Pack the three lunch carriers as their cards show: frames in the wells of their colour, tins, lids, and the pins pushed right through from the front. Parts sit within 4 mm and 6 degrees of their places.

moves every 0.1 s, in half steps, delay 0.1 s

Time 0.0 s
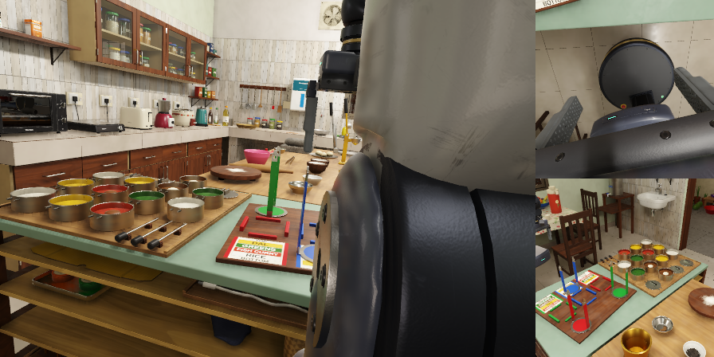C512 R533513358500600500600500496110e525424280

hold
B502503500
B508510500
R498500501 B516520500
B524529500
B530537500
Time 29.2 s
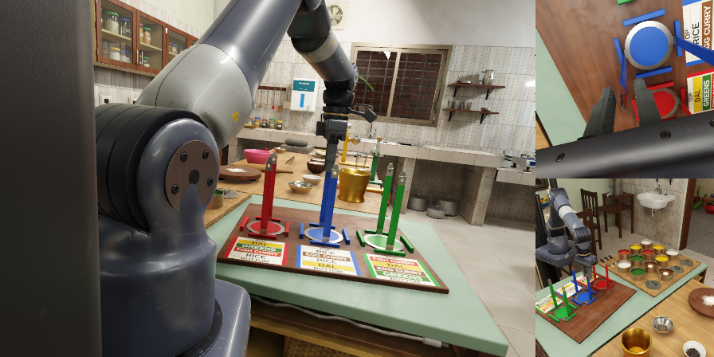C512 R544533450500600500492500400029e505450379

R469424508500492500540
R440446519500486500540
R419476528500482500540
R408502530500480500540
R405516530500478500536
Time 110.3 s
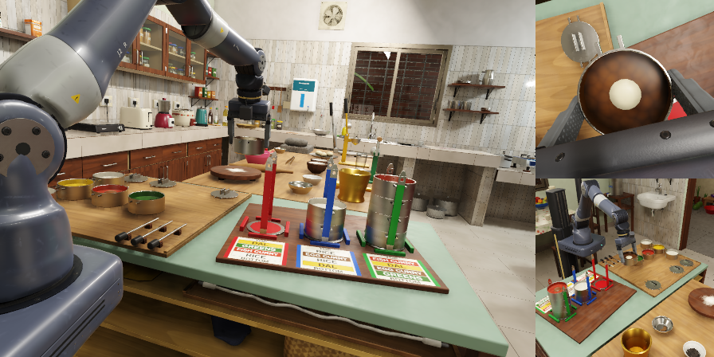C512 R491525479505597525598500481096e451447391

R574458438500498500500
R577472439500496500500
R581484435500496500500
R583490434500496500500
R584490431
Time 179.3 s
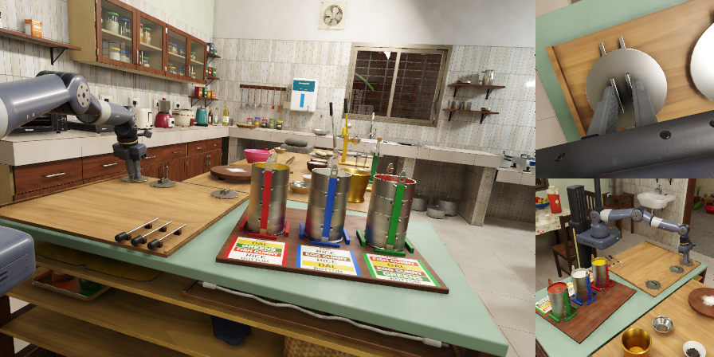C512 R381573536507597524596500473019e379501438

R515454489
R537446473
R560452453500498500500
R573458441
R581462438500498500500
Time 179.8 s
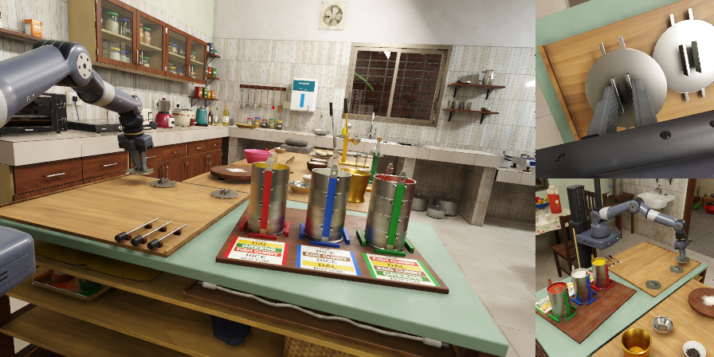C512 R391562528507597525597500474019e383484434

R579464439500496500500
R581464438
R581464438500498500500
R583464437500498500500
R579466439500496500500
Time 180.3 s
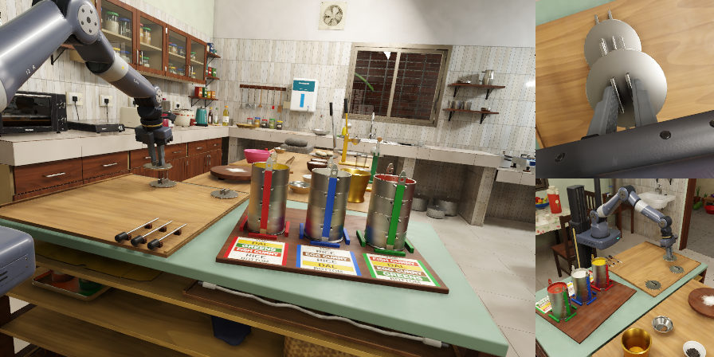C512 R415552510506596526597500477019e396460419

R581464438
R579464439499498498500
R579464439499498498500
R579466439498496501500
R579466439
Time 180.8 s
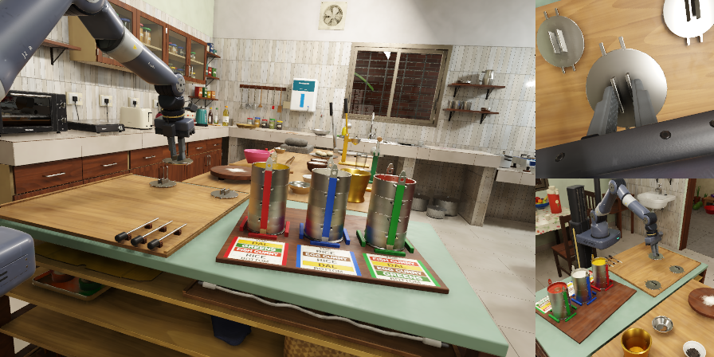C512 R434543495505597526598500479019e403451409

R579464439500498500500
R581462438
R581464438499496498500
R583466437
R579466439500498500500
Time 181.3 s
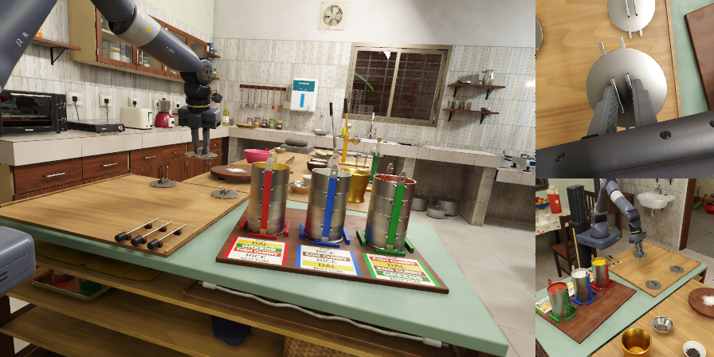C512 R459533476505597525598500483019e413444396

R579464439500498500500
R579464439500496500500
R579464439
R581464438500498500500
R578466440502498499500
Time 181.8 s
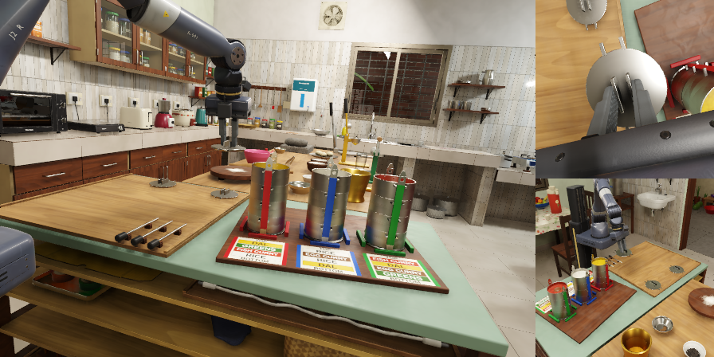C512 R480524460503597526599501485019e421443388

R581468438499496498500
R579472439
R578476440500498500500
R572482442502498499500
R554500455
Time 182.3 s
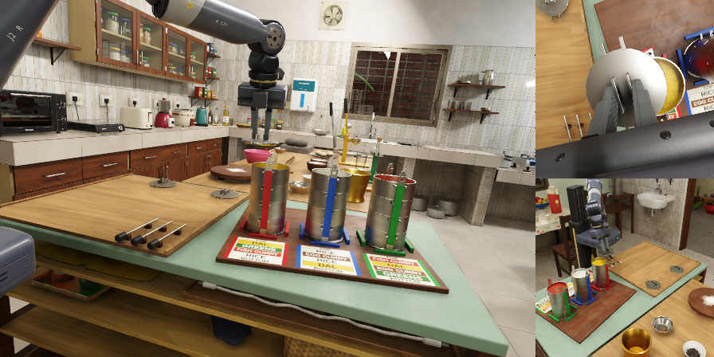C512 R500517445503597526599500488019e429445383

R534516472500498500500
R516516488
hold
R497498500
hold
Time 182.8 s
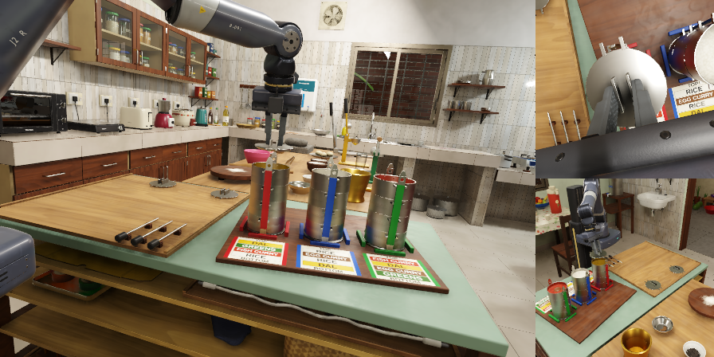C512 R507520440503597526599500489019e434448381

hold
hold
R497498500
R496498501
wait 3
R496516498
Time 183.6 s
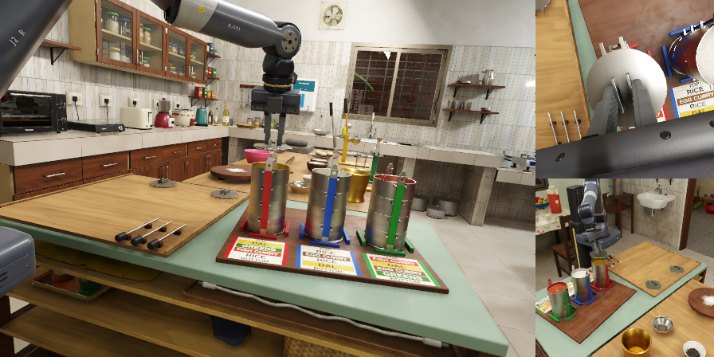C512 R506520440503597526599500489019e434448381

R496532498
R497540500
R499538498
R499534498
R499524498
